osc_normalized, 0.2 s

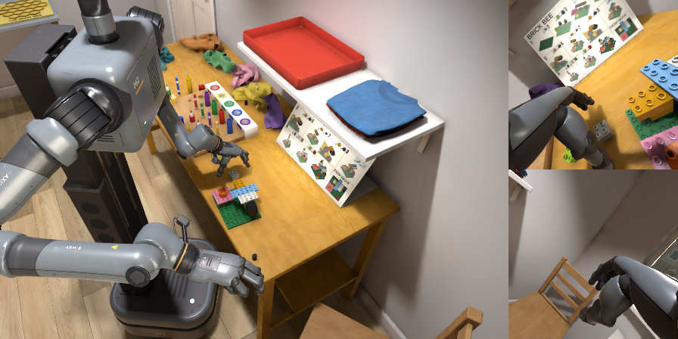R 419 -412 297, 47 -6 -88, 87 -15 47, 44, tips 17 16 124, 26 77 125, 6 77 125, -13 40 67. L 310 172 51, -1 0 -100, -80 -60 1, 96, tips 17 12 122, 29 -106 123, 6 -107 125, -13 -40 67. Base. Camera 465 -776 1045, -5 69 -72, 100 8 1

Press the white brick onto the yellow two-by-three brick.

[0.000, 0.000, 0.000, 0.000, 0.000, 0.000, 0.07, 0.000, 0.000, 0.000, 0.000, 0.000, 0.000, 0.000, 0.000, 0.000, 0.000, 0.000, 0.000, 0.002, -0.001, -0.012, 0.001, -0.014, 0.000, -0.63, 0.000, -0.090, 0.007, -0.006, 0.069, 0.012, 0.000, 0.070, 0.000, 0.000, 0.000, 0.000, 0.000, 0.000, 0.000]
